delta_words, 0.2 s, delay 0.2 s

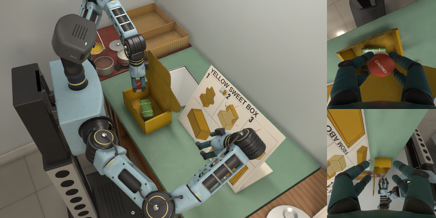R 154 852 576, -38 76 52, -81 0 -59, 50, tips 19 -33 131, 19 33 131, -19 33 131, -19 -33 131. L -111 904 917, -1 100 2, -17 -2 99, 30, tips 19 23 130, 19 -24 130, -19 -26 131, -19 25 131. Base. Camera 1065, 0 76 65, 100 0 0

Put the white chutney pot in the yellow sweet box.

R right 0 tipaway 0 open 1t500500500i500500500m500500500r500500500 L right 25 down 32 near 29 tipnear 1 ccw 1 close 15t500489497i500519494m500521493r500480493 B500500500
